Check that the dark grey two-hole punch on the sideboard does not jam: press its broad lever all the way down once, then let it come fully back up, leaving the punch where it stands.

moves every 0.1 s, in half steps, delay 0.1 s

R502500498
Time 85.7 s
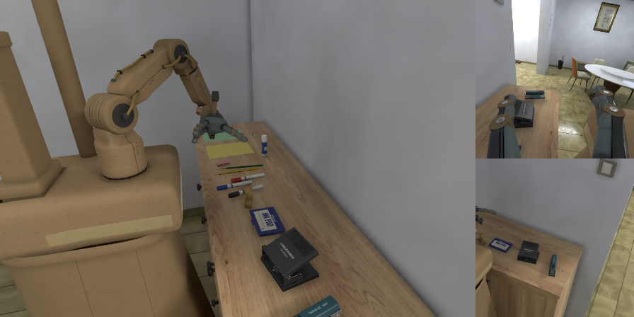C526 R487568418523507403405480476106t500437622i510562623m490562623e457519449

R510506492504496502500t500506500i500494500m500494500
R524518482512492506500t500512500i500489500m500489500
R536528472520488510500t500511500i500489500m500489500
R546534466524482512500t500510499i500490499m500490499
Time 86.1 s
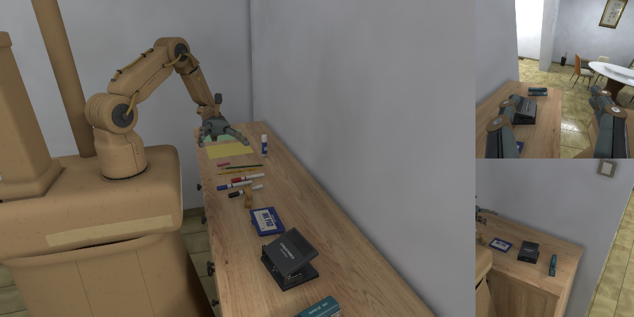C526 R491572415528516405407478469092t500447623i510553624m490553624e459517446

R548538464526480512500t500507499i500490499m500490499
R548538464528480514500t500506500i500489500m500489500
R550538464528480514500t500505500i500488500m500488500
R548540464528478512500t500506500i500487500m500488500
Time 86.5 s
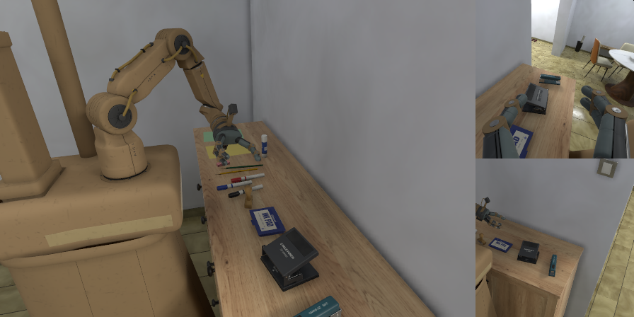C526 R502581407538537416415478452072t500454622i510540623m490540623e462512438

R546540464528478512500t500507500i500488500m500488500
R546540466528478512500t500508500i500488500m500488500
R546540466526476512500t500509500i500488500m500488500
R546540466526476510500t500509500i500495500m500495500
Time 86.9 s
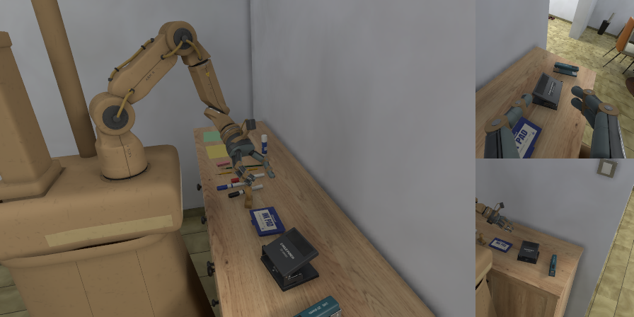C526 R512590399547557432427482434049t500463622i510526623m490527623e467509427

R544538468526476510500t500509500i500495500m500495500
R542538468524474510500t500511500i500497500m500496500
R540540470524472508500t500503499m500497499
R538540472524474508500t500511497i500489497m500489497
